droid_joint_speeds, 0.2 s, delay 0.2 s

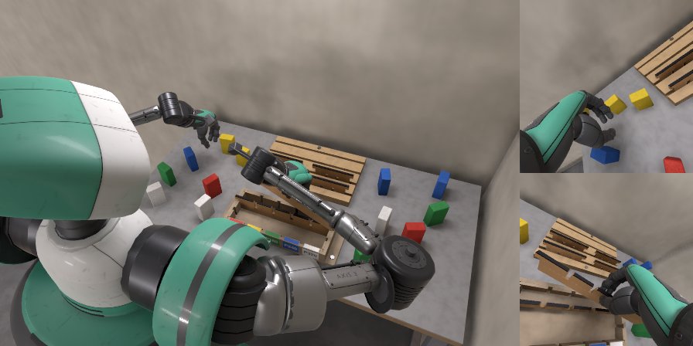R joints 60 49 -71 128 32 -99 89, 427 -139 124, 0 -1 -100, 94 -34 0, 2, tips 15 42 124, 24 59 125, 7 59 125, -10 42 56, -22 42 51. L joints 59 49 -63 107 40 -74 54, 536 169 115, -1 0 -100, -100 0 1, 16, tips 15 -31 125, 24 -62 126, 6 -62 125, -10 -40 66, -22 -39 59. Torso joints 321. Base. Camera -146 -391 882, 59 34 -73, 42 -90 -8

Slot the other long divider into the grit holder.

[-0.06, 0.19, -0.05, 0.26, 0.01, 0.30, -0.35, 1.00, 0.000, 0.000, 0.000, 0.000, 0.000, 0.000, 0.000, 0.000, 0.000, 0.000, 0.000, 0.000, 0.000, 0.000, 0.000, 0.00, 0.00, 0.00, -0.01, 0.00, 0.00, 0.00, 0.83, 0.000, 0.000, 0.000, 0.000, 0.000, 0.000, 0.000, 0.000, 0.000, 0.000, 0.000, 0.000, 0.000, 0.000, 0.000, -0.001, 0.000, 0.000, 0.00]
